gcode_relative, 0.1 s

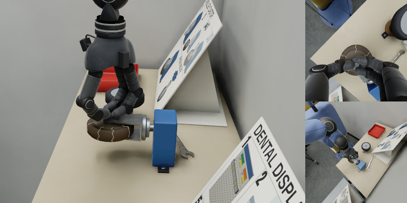R 599 -124 100, 0 1 -100, 73 69 1, 0, tips 0 -15 158, 15 7 159, -15 8 159. Base. Camera 655 -967 494, 4 92 -39, 100 -2 4

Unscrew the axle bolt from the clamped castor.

G91 G1 X-0.1 Y-0.4 Z-0.3 A0.0 B0.0 C7.5 S0.0
